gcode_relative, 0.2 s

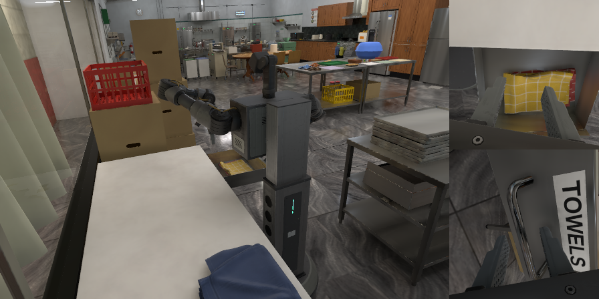R 458 -205 707, 8 81 -58, 6 57 82, 38. L 412 174 960, 9 -6 -99, 96 -26 11, 44. Base. Camera -1117 763 1604, 84 -37 -40, -42 -91 -5

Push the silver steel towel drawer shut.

T1 G91 G1 X0.4 Y0.7 Z-0.6
